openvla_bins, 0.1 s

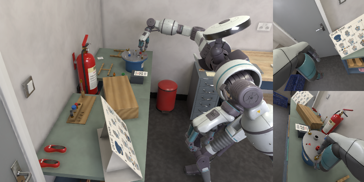R 66 -404 2080, -5 84 54, -68 37 -64, 18, tips 21 31 153, 22 85 155, 9 54 93. L 244 199 833, -3 83 56, 94 -16 29, 40, tips 21 -27 153, 30 -88 155, 6 -88 154. Base. Camera 1006, 3 -83 -56

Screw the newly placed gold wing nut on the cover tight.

127 129 128 128 128 128 28 128 132 129 128 125 128 128 128 128 128 128 128 128 128 128 87 128 128 128 128 128 128 128 128 128 128 128 128
